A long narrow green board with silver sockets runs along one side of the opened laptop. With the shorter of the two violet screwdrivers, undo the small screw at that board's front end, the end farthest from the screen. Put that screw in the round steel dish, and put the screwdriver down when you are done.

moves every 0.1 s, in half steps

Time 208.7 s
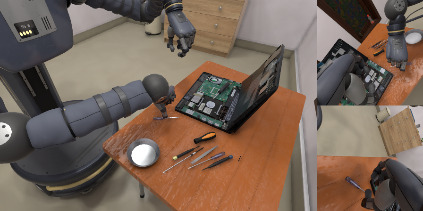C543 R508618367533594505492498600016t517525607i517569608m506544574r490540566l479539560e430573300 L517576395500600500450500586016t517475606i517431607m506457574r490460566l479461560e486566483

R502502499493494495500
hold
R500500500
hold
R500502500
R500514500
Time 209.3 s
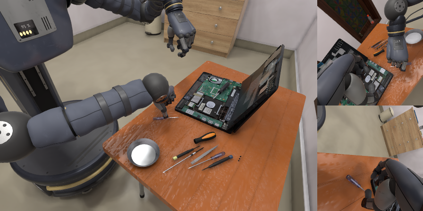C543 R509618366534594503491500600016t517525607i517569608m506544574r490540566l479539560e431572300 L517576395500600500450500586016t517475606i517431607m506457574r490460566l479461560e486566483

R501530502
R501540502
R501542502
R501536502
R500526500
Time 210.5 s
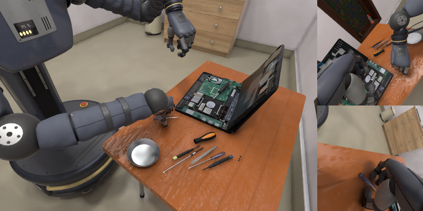C543 R509630367534594503491500600015t517526607i517568607m506544574r490540566l479539560e429577304 L517576395500600500450500586016t517475606i517431607m506457574r490460566l479461560e486566483

Ri500496501
Rt500502500i500495500
Ri500495500
Rt500501500i500495500
Rt500503500i500495500
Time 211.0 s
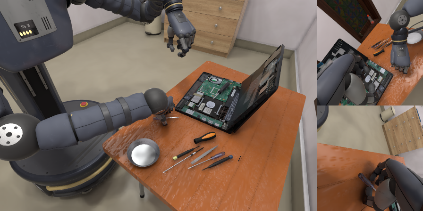C543 R509630367534594503491500600007t517531607i518561608m506544574r490540566l479539560e429577304 L517576395500600500450500586016t517475606i517431607m506457574r490460566l479461560e486566483

Rt500503500i500495500
Rt500504500i500495500
Rt500503500i500495501
Rt500499499i500499500
Rt501501498i501498498m500500499r500500499l500500499
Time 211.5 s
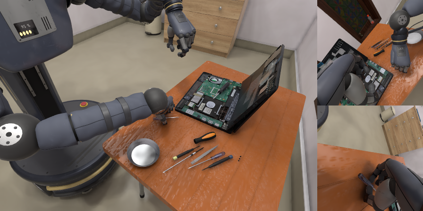C543 R509630367534594503491500600002t517533607i518556608m506544574r490540566l479539560e429577304 L517576395500600500450500586016t517475606i517431607m506457574r490460566l479461560e486566483

R502502499t501504497i501497497m500500497r500500497l500500497
hold
Ri500496499m500500497r500500497l501500497
Rt500503499i500497499m500500497r500500497l501501498
Rt500501500i500498500m500500497l500500498
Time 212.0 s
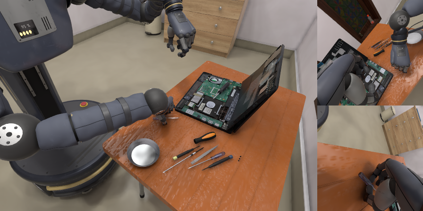C543 R509630367534594503491500600001t518534606i519556607m506544570r491540562l479539556e429577304 L517576395500600500450500586016t517475606i517431607m506457574r490460566l479461560e486566483

Rm500500497r500501498l500501498
hold
R500498500r499501499
R500494500 L499500498
R500486500 L496500495
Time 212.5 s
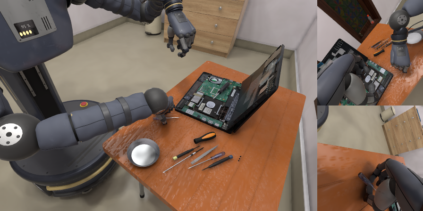C543 R509630367534594503491500600001t518534606i519556608m506544567r490541560l479541554e429577304 L517576395500600500450500586016t517475606i517431607m506457574r490460566l479461560e486566483

R498476501 L495502494
R495460504 L494502492
R494446505503502500500e505476481 L492502491
R494442505509508508500 L491502489
R494450505516516516500 L490504488
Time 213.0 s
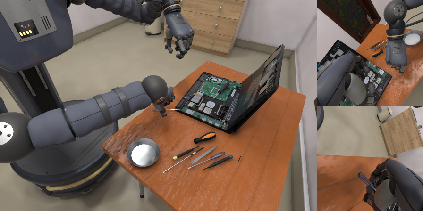C543 R508618368532595505494497600001t518534606i519556608m506544567r490541560l479541554e430573300 L515576393500600500450500586016t517475606i517431607m506457574r490460566l479461560e487567481

R495464504523524522500 L487504485
R495478504529530526500 L486504483
R497486503531532529500 L485504481
R496488501531534529500 L483506480
R496488501531534529500 L483506480
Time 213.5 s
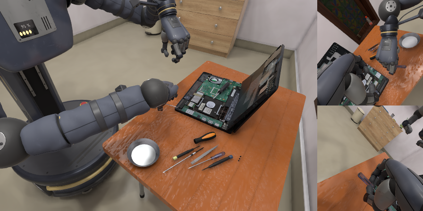C543 R506612369512596524525473593001t518534606i519556608m506544567r490541560l479541554e427576299 L511578388500600500450500586016t517475606i517431607m506457574r490460566l479461560e488570477

R496488501531532529500 L483506480
R494486502531532529500 L482506478
R494488502531534529500 L482504478
R496490501531534529500e473520489 L482506481
R496490501531532529500 L483506480
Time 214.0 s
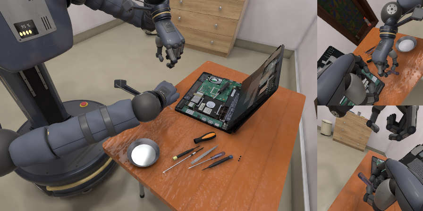C543 R504608371498586551561461569001t518534606i519556608m506544567r490541560l479541554e420582297 L506579382500600500450500586016t517475606i517431607m506457574r490460566l479461560e490572472

R493490501531532529500 L483506480
R491488502531532529500 L483504480
R491490502531534529500 L485506481
R493490504531534529500 L486506483
R491490502531532529500 L487504485
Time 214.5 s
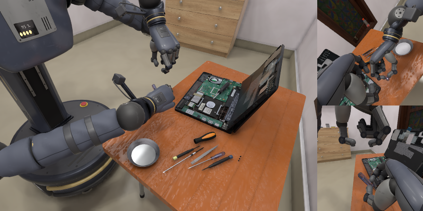C543 R502604372497566575588466533001t518534606i519556608m506544567r490541560l479541554e410588295 L502581377500600500450500586016t517475606i517431607m506457574r490460566l479461560e491575466

R491490502531532529500 L489504486
R491490502531534529500t499501500i500497498m500500501r500501501l500500501e469508487 L490502488
R491490505531532529500e471506487 L492502491
R491490505531532529500 L494502492
R491492505530530527500 L495502494
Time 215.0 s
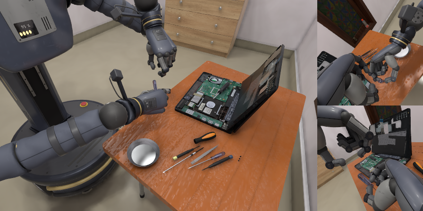C543 R500600374508542591599488496001t517534607i519556608m506544568r490541561l478541555e402591292 L500582374500600500450500586016t517475606i517431607m506457574r490460566l479461560e491576463

R493492504522522521500 L496500495
R494494502514516514500 L496500498
R498498501508508506500
hold
R500500500
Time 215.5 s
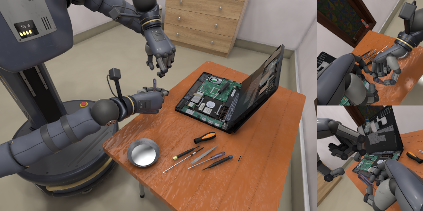C543 R499599374516532594599500483001t517534607i519556608m506544568r490542561l478541555e397596295 L499582373500600500450500586016t517475606i517431607m506457574r490460566l479461560e491576462

hold
L500500500
hold
L500508500
L500520500
L500532500
